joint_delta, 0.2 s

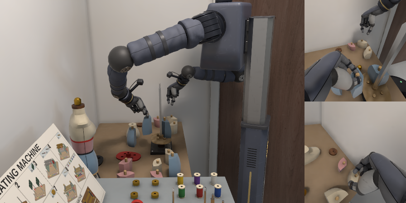R joints -11 28 -30 126 -16 -83 83, 380 -200 172, 12 17 -98, 77 -64 -2, 11, tips 15 28 124, 15 65 125, 6 44 74, -10 40 66, -22 39 59. L joints 71 40 -113 90 137 -34 -44, 401 72 187, -50 -23 -84, -42 91 0, 0, tips 15 -36 124, 16 -58 126, 7 -45 63, -10 -43 56, -22 -42 51. Torso joints 836. Base. Camera -230 1330 680, 41 -86 -29, -91 -42 -3

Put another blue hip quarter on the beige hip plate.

R500500500501500500500499t500500500i500500500m500500500r500500500l500500499 L501453515460496432473499t501491497i501509497m500500500r500500500l500500500 B500500500
